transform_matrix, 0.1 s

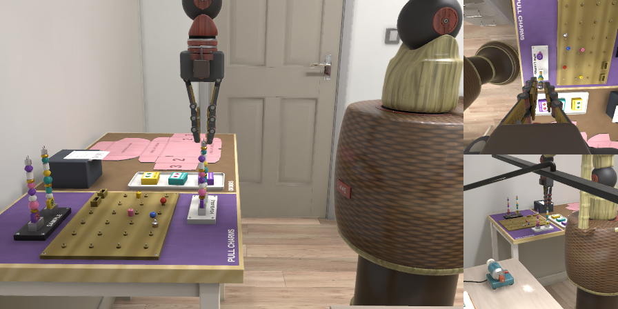R 523 -65 167, 0 0 -100, 98 -22 0, 15. Base. Camera 661 808 368, -22 -94 -27, -97 22 1
matrix: 0.220 0.976 -0.005 0.523 0.976 -0.220 -0.005 -0.065 -0.006 -0.003 -1.000 0.167; gripper: 0.015
base: 0.000 0.000 0.000

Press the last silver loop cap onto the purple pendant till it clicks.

matrix: 0.220 0.976 -0.004 0.523 0.976 -0.220 -0.004 -0.065 -0.005 -0.003 -1.000 0.167; gripper: 0.009
